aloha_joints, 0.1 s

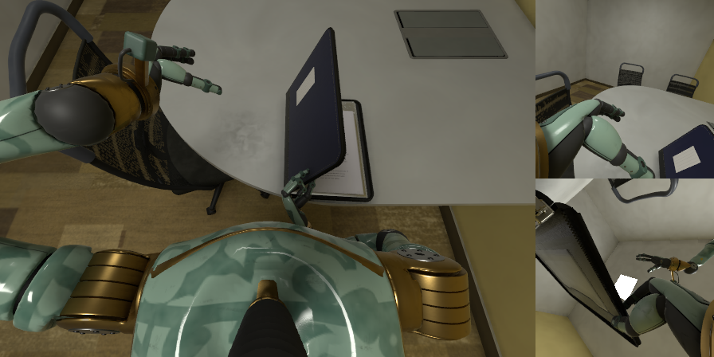R joints 18 29 80 112 66 -101 18, 280 -96 147, 74 -57 36, 35 78 52, 2, tips 13 29 104, 13 50 105, 6 38 52. L joints 160 57 51 138 70 53 -34, 399 110 324, 45 -70 -56, -83 -56 4, 81, tips 13 10 103, 18 -89 104, 3 -89 105. Torso joints 613. Camera 107 0 578, 36 0 -93, 0 -100 0
[2.789, 0.999, 0.883, 2.409, 1.217, 0.923, -0.592, 1.00, 0.013, 0.010, 0.103, 0.018, -0.089, 0.104, 0.003, -0.089, 0.105, 0.305, 0.513, 1.393, 1.958, 1.154, -1.755, 0.321, 0.02, 0.013, 0.029, 0.104, 0.013, 0.050, 0.105, 0.006, 0.038, 0.052, 0.613]

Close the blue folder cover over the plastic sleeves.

[2.791, 1.000, 0.884, 2.412, 1.217, 0.925, -0.591, 1.00, 0.013, 0.010, 0.103, 0.018, -0.089, 0.104, 0.003, -0.089, 0.105, 0.198, 0.530, 1.501, 1.947, 1.120, -1.785, 0.500, 0.00, 0.014, 0.044, 0.099, 0.016, 0.033, 0.098, 0.005, 0.038, 0.053, 0.613]
